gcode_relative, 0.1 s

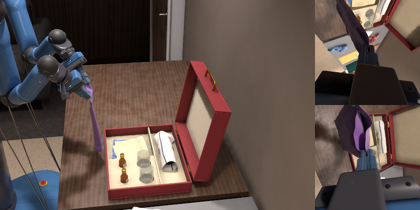R 406 -333 350, 56 30 -77, 81 -1 58, 2. L 407 -221 350, 49 -52 -70, 82 -1 58, 2. Base. Camera 453 -1742 1172, 14 84 -53, 99 -16 1

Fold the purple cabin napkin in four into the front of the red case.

T1 G91 G1 X0.0 Y0.0 Z0.0 A0.0 B0.0 C0.0 S0.0
T2 G91 G1 X0.4 Y0.0 Z-0.1 A0.0 B0.0 C0.0 S5.7
M100 (base) 0.5 0.0 0.0
